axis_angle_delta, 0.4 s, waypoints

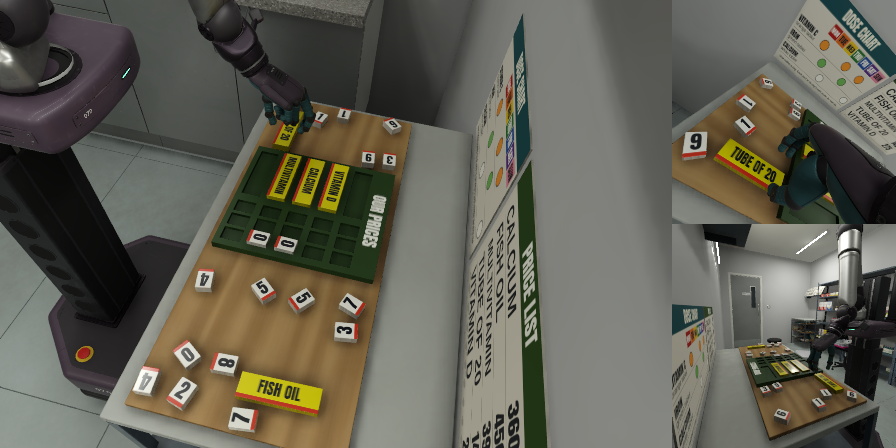R 423 188 67, 0 0 -100, 100 -1 0, 47, tips 15 16 124, 24 78 125, 6 78 126, -10 41 65, -22 39 59. Base. Camera 642 -515 682, -8 61 -79, 97 22 7

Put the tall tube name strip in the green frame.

position: -0.8 3.0 -1.1; rotation: 0.54 0.30 0.79 0.2; gripper: 4.8; thumb: 0.0 0.0 0.0; index: 0.0 0.1 0.0; middle: 0.0 0.0 0.0; ring: 0.0 0.0 0.0; little: 0.0 0.0 0.0
base: 0.0 0.0 0.0
